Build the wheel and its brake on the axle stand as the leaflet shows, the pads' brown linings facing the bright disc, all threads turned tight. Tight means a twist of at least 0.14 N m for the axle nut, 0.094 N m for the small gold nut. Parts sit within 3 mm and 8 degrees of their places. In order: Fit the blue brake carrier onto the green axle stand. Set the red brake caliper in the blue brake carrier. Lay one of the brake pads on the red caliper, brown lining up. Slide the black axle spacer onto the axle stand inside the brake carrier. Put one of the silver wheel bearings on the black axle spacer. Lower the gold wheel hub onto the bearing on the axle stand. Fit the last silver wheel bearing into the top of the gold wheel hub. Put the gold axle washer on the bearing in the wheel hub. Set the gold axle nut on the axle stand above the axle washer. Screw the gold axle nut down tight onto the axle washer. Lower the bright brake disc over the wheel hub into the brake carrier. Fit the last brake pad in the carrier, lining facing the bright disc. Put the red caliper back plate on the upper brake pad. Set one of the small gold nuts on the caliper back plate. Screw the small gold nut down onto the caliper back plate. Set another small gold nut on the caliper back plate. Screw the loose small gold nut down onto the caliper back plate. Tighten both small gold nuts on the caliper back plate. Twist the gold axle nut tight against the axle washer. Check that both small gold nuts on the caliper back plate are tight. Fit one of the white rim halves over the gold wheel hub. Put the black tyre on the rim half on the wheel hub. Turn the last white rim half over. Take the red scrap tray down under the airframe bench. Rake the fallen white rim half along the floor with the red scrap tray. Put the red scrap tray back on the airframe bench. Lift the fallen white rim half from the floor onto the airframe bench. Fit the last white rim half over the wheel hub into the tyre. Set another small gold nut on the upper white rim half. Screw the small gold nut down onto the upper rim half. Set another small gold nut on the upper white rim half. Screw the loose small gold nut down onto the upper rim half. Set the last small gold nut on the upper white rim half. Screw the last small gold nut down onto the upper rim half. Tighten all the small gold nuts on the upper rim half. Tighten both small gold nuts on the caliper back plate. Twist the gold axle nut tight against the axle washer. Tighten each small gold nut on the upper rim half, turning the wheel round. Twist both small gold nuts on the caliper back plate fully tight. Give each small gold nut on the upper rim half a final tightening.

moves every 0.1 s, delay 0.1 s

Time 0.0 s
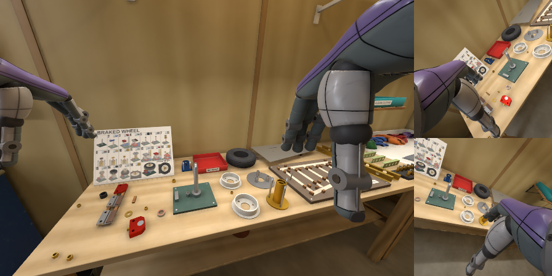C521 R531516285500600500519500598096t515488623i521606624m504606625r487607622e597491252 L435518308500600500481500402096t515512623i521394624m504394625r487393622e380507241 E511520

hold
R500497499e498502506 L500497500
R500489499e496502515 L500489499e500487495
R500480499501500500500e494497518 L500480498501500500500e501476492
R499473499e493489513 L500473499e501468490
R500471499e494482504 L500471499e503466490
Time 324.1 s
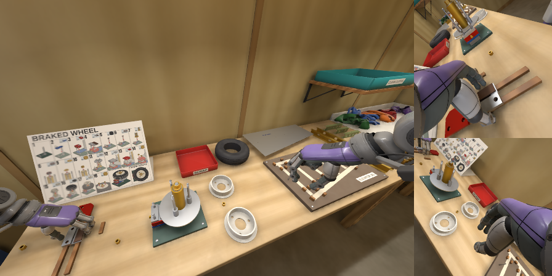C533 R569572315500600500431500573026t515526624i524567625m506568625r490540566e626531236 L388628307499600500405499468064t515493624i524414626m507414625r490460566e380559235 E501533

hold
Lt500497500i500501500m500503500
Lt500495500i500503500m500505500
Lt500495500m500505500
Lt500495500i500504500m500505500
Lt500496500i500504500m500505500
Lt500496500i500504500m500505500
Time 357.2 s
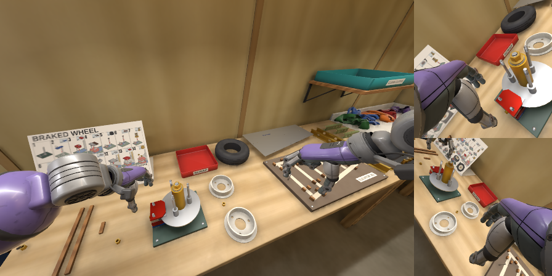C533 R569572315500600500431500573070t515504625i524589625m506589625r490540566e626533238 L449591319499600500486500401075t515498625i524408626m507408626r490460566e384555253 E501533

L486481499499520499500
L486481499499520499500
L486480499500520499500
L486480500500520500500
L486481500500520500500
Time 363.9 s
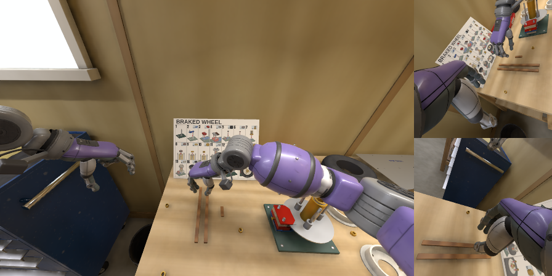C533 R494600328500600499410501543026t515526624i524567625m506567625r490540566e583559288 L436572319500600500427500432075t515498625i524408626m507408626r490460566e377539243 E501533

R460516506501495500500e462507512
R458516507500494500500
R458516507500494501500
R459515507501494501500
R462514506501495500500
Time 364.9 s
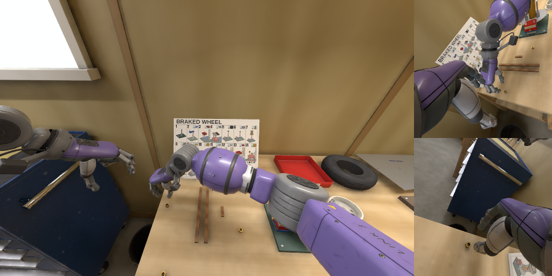C533 R460613334501600499404501527026t515526624i524567625m506567625r490540566e549563295 L436572319500600500427500432075t515498625i524408626m507408626r490460566e377539243 E501533

hold
hold
hold
R501500500
hold
hold
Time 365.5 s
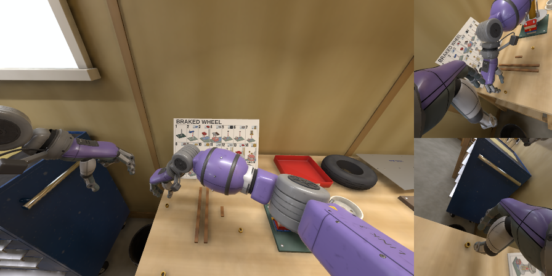C533 R460613334500600500404500527026t515526624i524567625m506567625r490540566e549564295 L436572319500600500427500432075t515498625i524408626m507408626r490460566e377539243 E501533

hold
R501515500500497499500
R501529500500495499500
R501536500500495500500
R500534500500496500500
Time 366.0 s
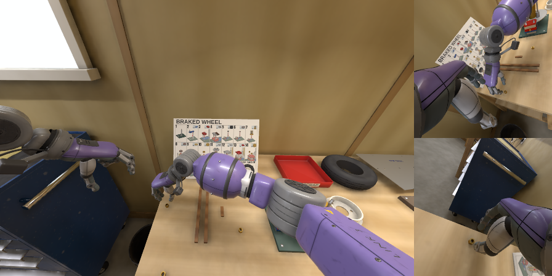C533 R460621334500600500403501523026t515526624i524567625m506567625r490540566e548566293 L436572319500600500427500432075t515498625i524408626m507408626r490460566e377539243 E501533

R501526500
R500516500
R500508500
hold
hold
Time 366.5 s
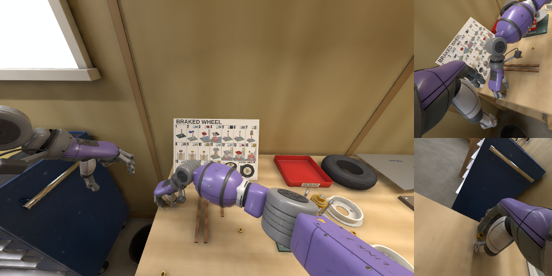C533 R460630334500600500402501520026t515526624i524567625m506567625r490540566e545571291 L436572319500600500427500432075t515498625i524408626m507408626r490460566e377539243 E501533

Rt500503500i500498500m500497500
Rt500506500i500496500m500495500
Ri500496500
Rt500507500i500496500m500495500
Rt500507499i500496500m500495500
Rt500507499i500495500m500495500
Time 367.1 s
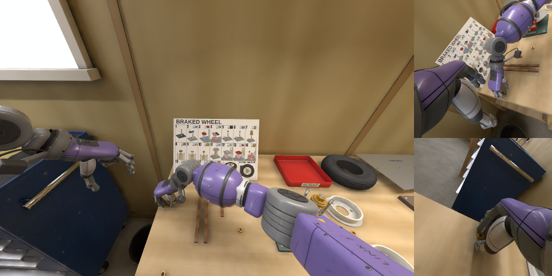C533 R461630334501600500402501520017t515529625i524562625m506561625r490540566e544570291 L436572319500600500427500432075t515498625i524408626m507408626r490460566e377539243 E501533

Rt500507499i500495500m500495500
Ri500495500m500495500
Rt500506500i500495500m500495500
Rt500503499i500499499m500499499
Rt501508497i499498498m500498498r500500499
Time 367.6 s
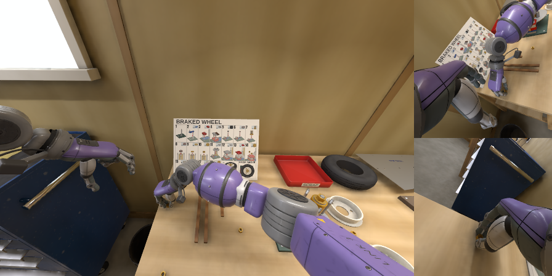C533 R460630334501600500402501520007t515533625i524556626m507554626r490540566e544570291 L436572319500600500427500432075t515498625i524408626m507408626r490460566e377539243 E501533

Rt502514495i499495498m499496497r500500497
Rt502516495i499494498m499495497
Ri499493498r500500497
Rt501512496m500494498r500500497
R501502500t501513496r500500497
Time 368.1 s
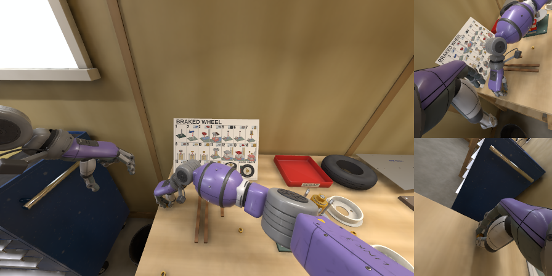C533 R460630334500600500402500520004t515536624i524556625m506554624r490540562e545571291 L436572319500600500427500432075t515498625i524408626m507408626r490460566e377539243 E501533

Rr500500497
R501500500500500500500
R501493500r500501497e504494504
R502483500500499500500
R510472499500496500500
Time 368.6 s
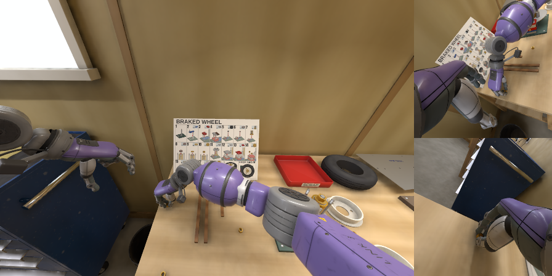C533 R461628334500600500402500520004t516536624i525556625m506554625r490541558e545570291 L436572318500600500427500432075t515498625i524408626m507408626r490460566e377539243 E501533

R521468497500492500500t501512496r500501499
R536475496500487500500
R546484494499483500500
R552489494499480500500r500501499
R552490494499480500500
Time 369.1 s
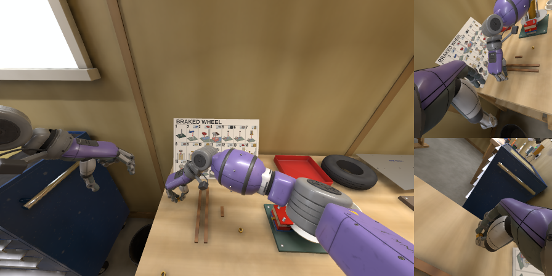C533 R477616332500600500400500500003t516537624i525556625m506554625r490542556e559565293 L436572319500600500427500432075t515498625i524408626m507408626r490460566e377538243 E501533

R552490493499480500500e533492495
R551491493499480499500e530490495
R553490494500480499500
R552490493499480500500
R553490494499480500500
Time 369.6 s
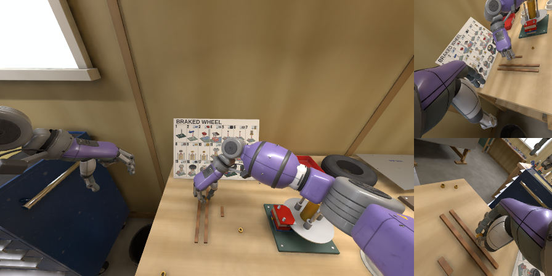C533 R503611329500600501406501465003t516537624i525556625m506554625r490543556e576562290 L436572319500600500427500432075t515498625i524408626m507408626r490460566e377539243 E501533

R552490494499480500500
R552490494499480499500
R552490493500480499500e520487494
R552490494500480499500e520486494
R552490494499480500500e518488493
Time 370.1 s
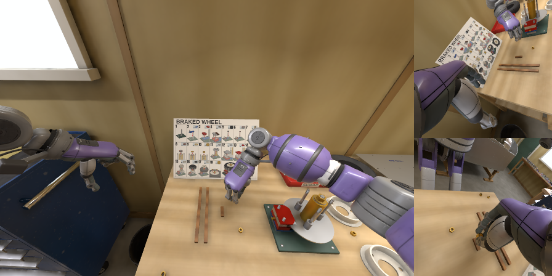C533 R530606325500600501424501435003t516537624i525556625m506554625r490543556e588558286 L436572319500600500427500432075t515498625i524408626m507408626r490460566e377539243 E501533

R552490494499480500500e517490493
R552490493499480499500e516489492
R551491493499480499500e516485493
R550492494500481499500e516478493
R537504496500486499500e511483495
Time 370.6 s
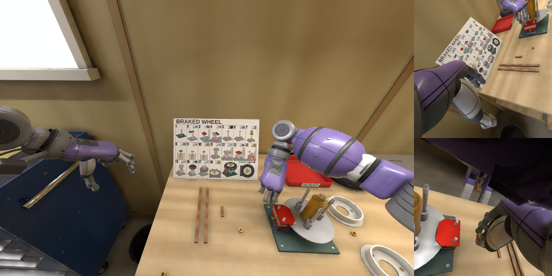C533 R557600322500600500452500412003t516537624i525556625m506554625r490543556e597551282 L436572318500600500427500432075t515498625i524408626m507408626r490460566e377538243 E501533

R523514497499492499500e505494497
R510514498499496499500
hold
hold
R500500500
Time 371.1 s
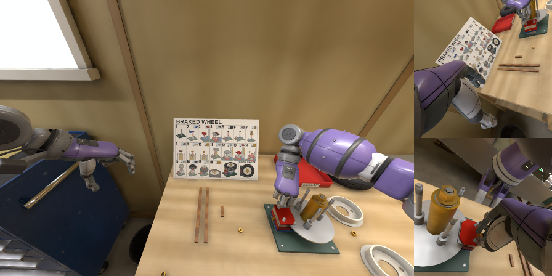C533 R565604320501600500462500408003t516537624i525556625m506554625r490543556e601547280 L436572319500600500427500432075t515498625i524408626m507408626r490460566e377539243 E501533

R500501501
R499505502500500501500
R498509502
R498509502
R499507501
R500504500
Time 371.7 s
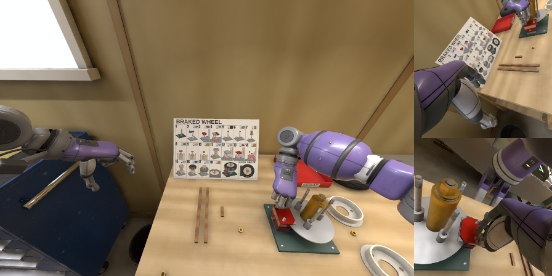C533 R565607321500600500462500407003t516537624i525556625m506554625r490543556e599548281 L436572318500600500427500432075t515498625i524408626m507408626r490460566e377539243 E501533

hold
hold
R500506500
R500508500t500511496i497493497m500495497
R500508499
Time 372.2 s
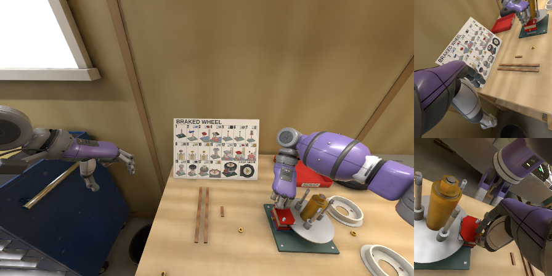C533 R565608321500600500462500408003t516537624i525556625m506553625r490543556e599549281 L436572319500600500427500432075t515498625i524408626m507408626r490460566e377539243 E501533

hold
Rt500513496i499493498m500499500
hold
R500504500500502500500
R501503498500510500500
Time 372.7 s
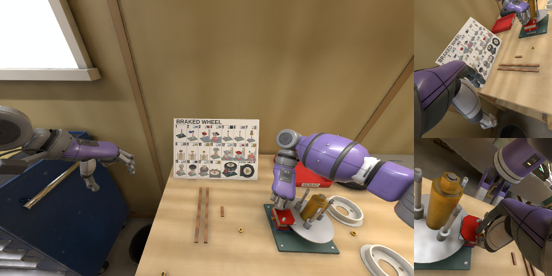C533 R565609321500600500462500408003t516535624i524556625m506552623r490543556e599549281 L436572319500600500427500432075t515498625i524408626m507408626r490460566e377539243 E501533

R501503497500521500500
R501503497500536500500
R501503497500548500500e528499469
R501503498500554501500
R501500499500556501500
